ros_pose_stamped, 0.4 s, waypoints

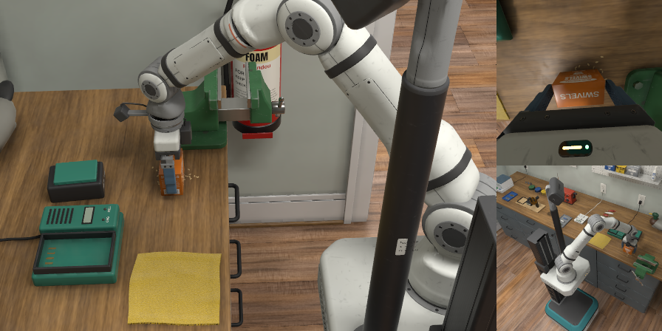R 363 498 917, 0 0 -100, 100 0 0, 102. Camera -729 367 1891, 75 -2 -66, -4 -100 -1
pose: {position: {x: 0.3628, y: 0.4977, z: 0.9174}, orientation: {x: 0.709, y: 0.706, z: -0.001, w: 0.001}}
gripper: {position: 0.1016}

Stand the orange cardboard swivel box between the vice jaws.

pose: {position: {x: 0.3630, y: 0.4976, z: 0.9074}, orientation: {x: 0.704, y: 0.710, z: 0.001, w: -0.001}}
